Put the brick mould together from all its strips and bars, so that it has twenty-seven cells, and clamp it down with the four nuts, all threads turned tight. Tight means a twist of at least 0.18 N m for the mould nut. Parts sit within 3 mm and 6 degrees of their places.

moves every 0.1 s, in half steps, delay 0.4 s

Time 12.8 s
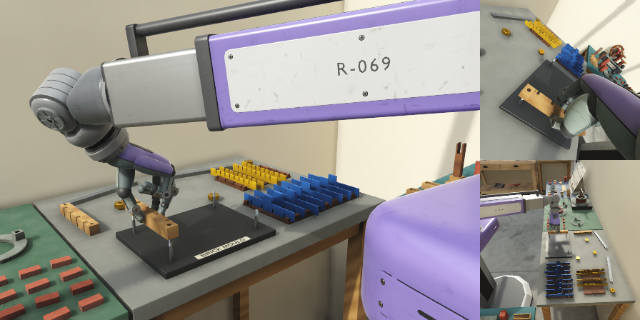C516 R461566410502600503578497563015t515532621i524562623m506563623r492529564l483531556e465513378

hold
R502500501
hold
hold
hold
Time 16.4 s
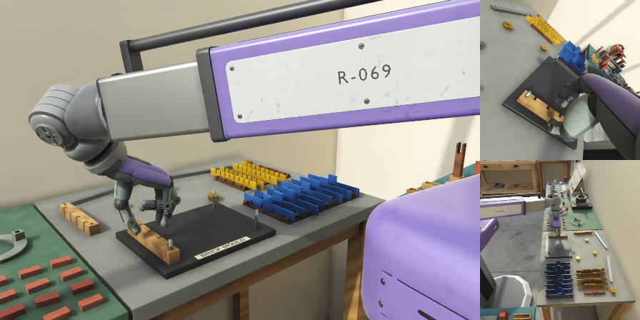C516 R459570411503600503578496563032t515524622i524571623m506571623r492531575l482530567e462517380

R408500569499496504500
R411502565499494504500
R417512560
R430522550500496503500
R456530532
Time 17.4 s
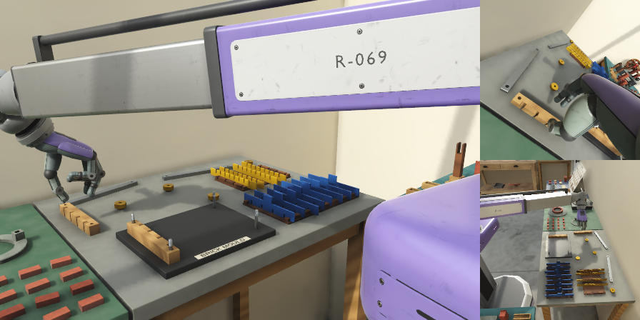C516 R418569441501600500574500567032t515524622i524571623m506571623r492531578l482532570e423516408

hold
R503514500t500503500i500498500m500497500
R501532498t500506500i500495500m500494500
R501536498500498500500t500509500i500492500m500493500
R501528498t500504500i500495500
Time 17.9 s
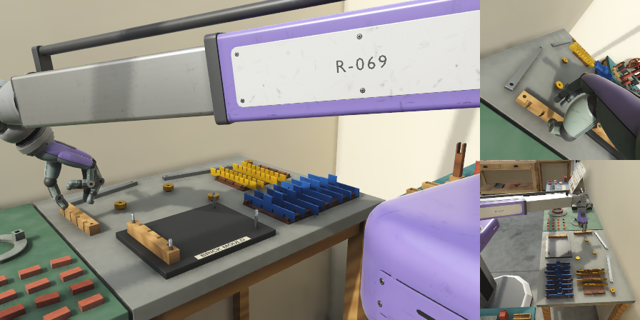C516 R418572441500600500574500567032t515524622i524571623m506571623r492531578l482532570e423519409

R503514500t500503500i500496500m500496500
Rt500499500i499500500m501500500
Rt500505498i499498499m500498499r500500498l501500499
Rt501511496i499496499m500496498r500499496l501499497
Rt501513496i500494499m500494498l502499496
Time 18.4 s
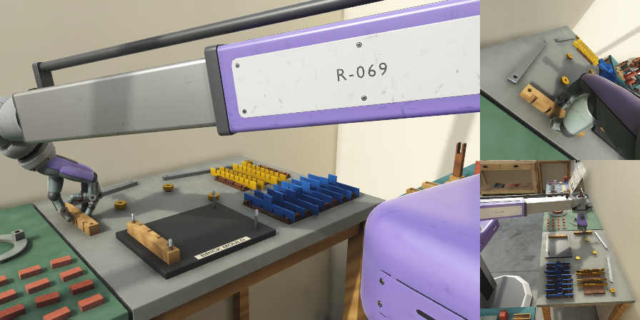C516 R418580441500600500573500568019t515531622i524564623m506564623r492531578l482532570e422525408

Rt501511497m500494498r500499496l502499496
Ri499493499m500493498r500499496l502500496
R503496500r500499496l501499496
R503482500t501511496r500499496l501499496
R503464500r500499496l500499496
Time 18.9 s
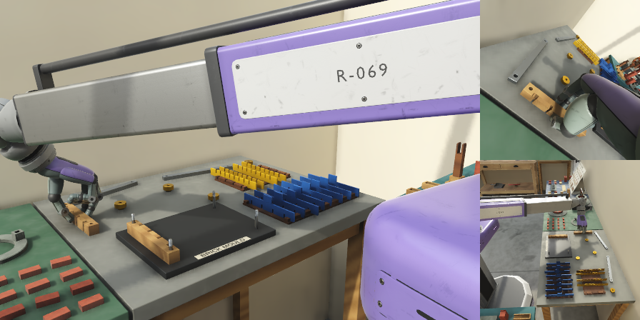C516 R418580441500600500573500568016t515533621i524564623m507564623r492530575l483531567e423526408

R503444500t501512496r500499496
R503432500r500499496
R503440500r500499496l500501498
R503456500
R503478500r500500497
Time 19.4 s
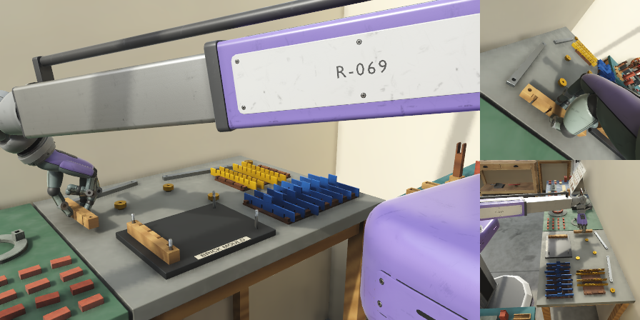C516 R418577441500600500573500568016t515532621i523562623m507563623r492529570l484530561e423523408

R501490498
R501494498
Rr500500497l501500500
hold
hold
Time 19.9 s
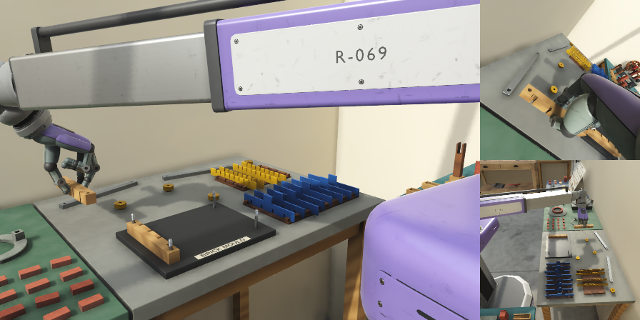C516 R418565441500600500573500568015t515532621i523562623m507563623r492528566l483531558e423512408

R521498498
R544498498
R574498498500502500500
R597496498
R611496496502504501500
R615498497
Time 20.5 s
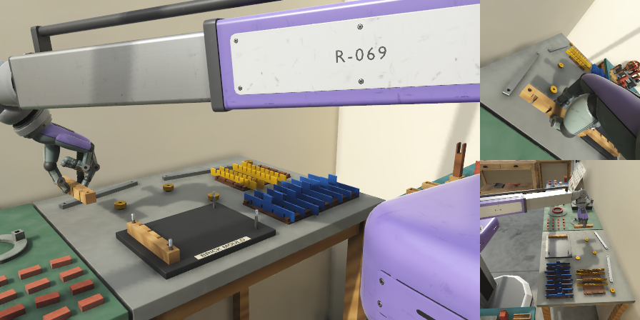C516 R419564441500600500573500568015t515532621i523562623m507563623r493528564l483530557e424512408

R617498498
R618498496501502498500
R618498496501504498500
R616498495
R618498496501504498500
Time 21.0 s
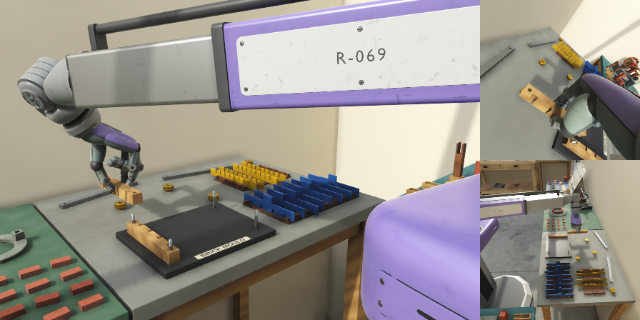C516 R443564440499600501575500566015t515532621i523562623m507563623r493528564l483530557e447512406

R615498497
R610498498501502498500
R601500496501502498500
R574504498
R544508498
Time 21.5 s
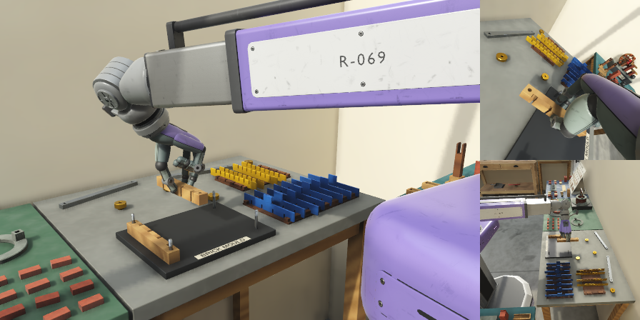C516 R473564439499600502576499565015t515532621i523562623m507563623r493528564l483530557e475512403

R520508500
R510504500
hold
hold
hold
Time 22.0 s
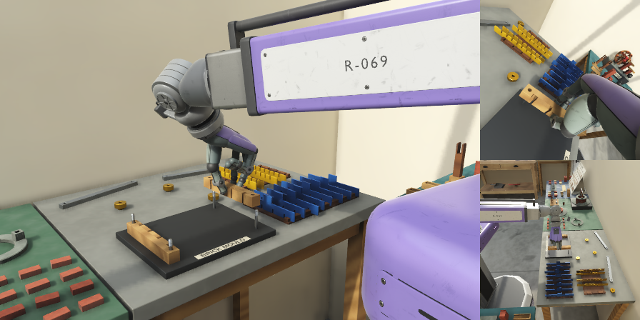C516 R494565438500600503577499564015t515532621i523562623m507563623r493528564l483530557e495512401

R501502498501502498500
R502506501
R502508501501500498500
R503508500
R503508500
R503508500
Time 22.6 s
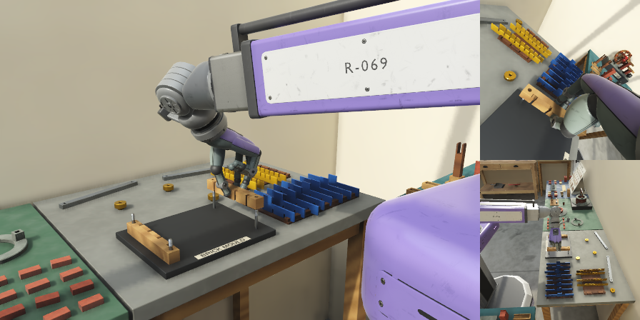C516 R495566438501600503577498563015t515532621i523562623m507563623r493528564l483530557e495513401

hold
hold
hold
R502500501
R502502501499502502500
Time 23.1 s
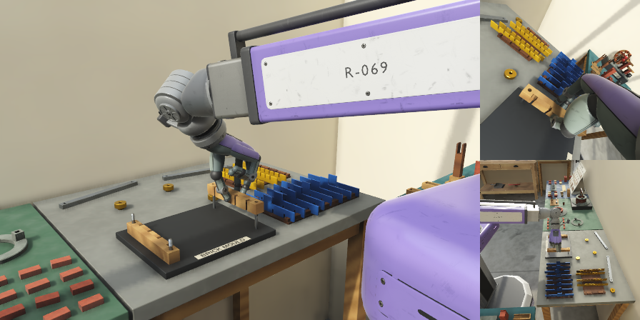C516 R495569438502600503577497563015t515532621i523562623m507563623r493528564l483530557e495516401

R503510500
R503520500
R503528500
R502530501
R503524500t503512496m499494497r499501498
R501514498
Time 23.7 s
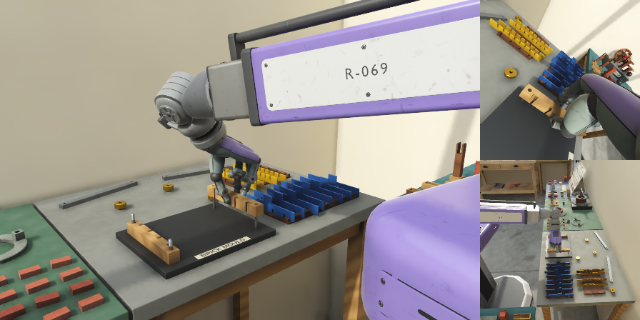C516 R495570438501600503578497563015t515532621i523562623m507563623r493528564l483530557e495516401

R501506498
R502502501
hold
hold
hold
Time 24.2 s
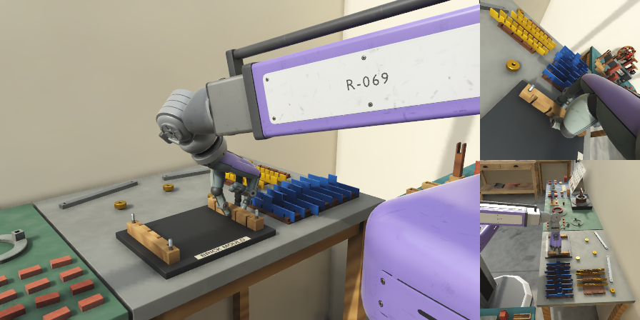C516 R495576438501600503578497563015t515532621i523562623m506563622r492528564l483531557e495522401

R503500500t501506498i500498499m500497499r500500499l500500501
Rt499500500i500501500m500501500r501500500l501500500
R503498500t500499500r499500500l501500500
Rr499500500l501500500
Rt500499500i500501500m500501500l500500501
Rt500499500l500500501
Rt500495500i500505500m500505500
